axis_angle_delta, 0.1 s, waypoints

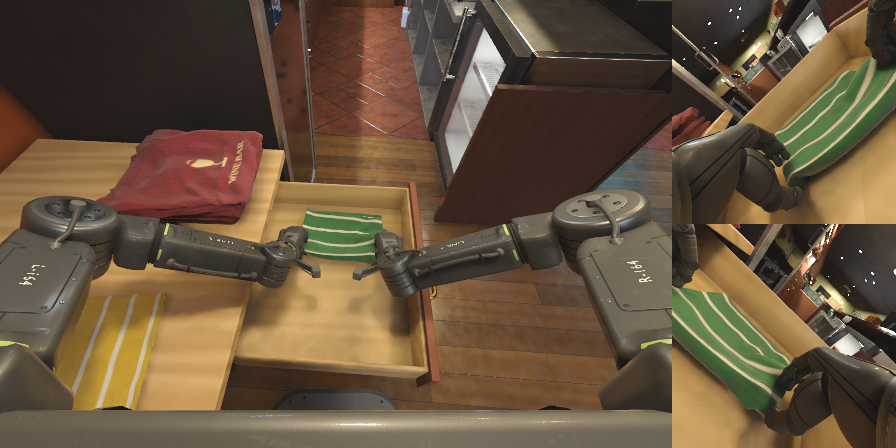R 490 -113 687, 20 0 -98, 98 -4 20, 34, tips 12 16 105, 18 62 106, 3 63 106, -11 63 102, -23 65 92. L 503 89 687, 19 -3 -98, -97 13 -20, 35, tips 12 -16 104, 18 -63 105, 3 -63 105, -11 -63 102, -24 -65 92. Base. Head 0 54. Camera 127 0 1327, 58 0 -82, 0 -100 0

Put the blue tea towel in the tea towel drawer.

right position: -1.4 0.1 6.8; rotation: -0.85 0.01 0.53 0.5; gripper: 4.0; thumb: 0.0 -0.4 0.0; index: 0.0 0.4 0.0; middle: 0.0 0.4 0.0; ring: 0.0 0.4 0.0; little: 0.0 0.4 0.0
left position: -1.5 0.2 6.8; rotation: -0.83 -0.25 -0.50 0.6; gripper: 4.2; thumb: 0.1 0.3 0.0; index: 0.0 -0.3 0.0; middle: 0.0 -0.3 0.0; ring: 0.0 -0.4 0.0; little: 0.0 -0.4 0.0
base: 0.0 0.0 -0.1
head: -0.7 -0.7
